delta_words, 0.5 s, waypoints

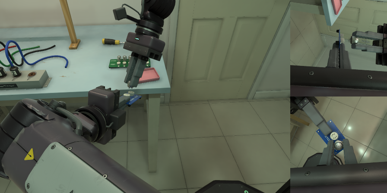R -41 296 407, -34 82 -46, -58 20 79, 17. L -57 322 354, 37 37 85, 14 -93 35, 0. Camera 480, -1 65 76, 100 1 0

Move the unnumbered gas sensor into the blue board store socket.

R left 4 up 3 near 11 tipaway 3 ccw 20 tipleft 7 close 17 L tipaway 0 close 1
